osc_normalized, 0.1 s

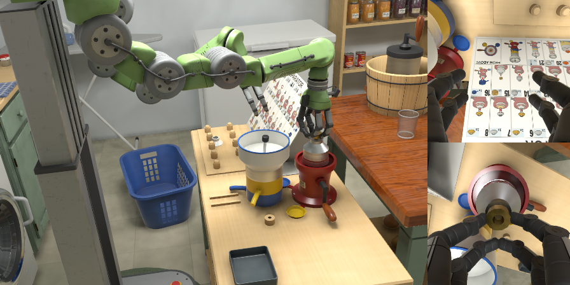R 642 -35 236, -7 -3 -100, 41 -91 0, 25, tips 18 -20 146, 18 20 146, -18 5 141, -18 -6 141. L 519 198 258, 34 0 -94, 1 100 0, 88, tips 18 52 146, 18 -52 147, -18 -52 147, -18 52 147. Base. Camera 223 -1206 856, 8 88 -46, 99 -13 -7

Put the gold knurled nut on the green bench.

[0.002, -0.010, 0.007, 0.001, -0.001, 0.191, 0.85, 0.000, 0.000, 0.000, 0.000, 0.000, 0.000, 0.000, 0.000, 0.000, 0.000, 0.000, 0.000, 0.000, 0.000, 0.000, 0.000, 0.000, 0.000, -0.40, 0.000, 0.000, 0.000, 0.000, 0.000, 0.000, 0.000, 0.000, 0.000, 0.000, 0.000, 0.000, 0.000, 0.000, 0.000]
